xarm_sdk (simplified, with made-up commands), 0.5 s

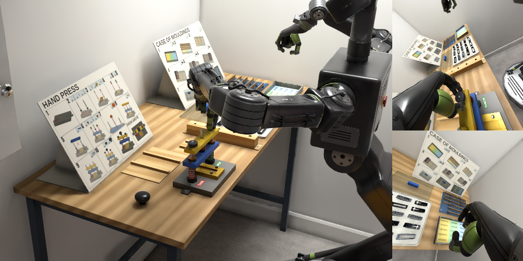R 345 -423 233, 0 0 -100, 94 -34 0, 15, tips 17 26 106, 17 68 108, 7 44 74, -10 40 66, -21 39 60. L 402 176 158, 1 -1 -100, -26 96 -1, 21, tips 15 -29 124, 24 -65 125, 6 -65 125, -10 -43 56, -22 -42 51. Base. Camera -175 1502 828, 39 -81 -43, -90 -44 2
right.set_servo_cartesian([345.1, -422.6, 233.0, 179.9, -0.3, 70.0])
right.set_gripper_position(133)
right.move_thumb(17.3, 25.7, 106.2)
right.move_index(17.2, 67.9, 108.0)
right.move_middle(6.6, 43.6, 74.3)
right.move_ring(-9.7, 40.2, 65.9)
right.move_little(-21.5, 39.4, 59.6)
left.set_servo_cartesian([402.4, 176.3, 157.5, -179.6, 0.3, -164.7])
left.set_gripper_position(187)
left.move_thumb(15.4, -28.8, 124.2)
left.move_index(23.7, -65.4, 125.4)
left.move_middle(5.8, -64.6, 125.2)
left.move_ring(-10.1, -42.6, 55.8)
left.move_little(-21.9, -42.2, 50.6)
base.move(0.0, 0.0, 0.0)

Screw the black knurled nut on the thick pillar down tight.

right.set_servo_cartesian([344.9, -422.6, 233.0, 179.9, -0.3, 70.0])
right.set_gripper_position(130)
right.move_thumb(16.9, 25.8, 106.6)
right.move_index(17.3, 67.7, 108.0)
right.move_middle(6.7, 43.6, 74.0)
right.move_ring(-9.7, 40.2, 66.0)
right.move_little(-21.3, 39.2, 59.7)
left.set_servo_cartesian([401.5, 176.5, 157.7, -179.7, 0.3, -186.6])
left.set_gripper_position(56)
left.move_thumb(16.8, -50.6, 117.1)
left.move_index(21.8, -52.7, 121.5)
left.move_middle(5.7, -53.6, 121.0)
left.move_ring(-10.3, -42.7, 55.8)
left.move_little(-21.5, -42.1, 50.4)
base.move(-0.1, 0.0, 0.0)
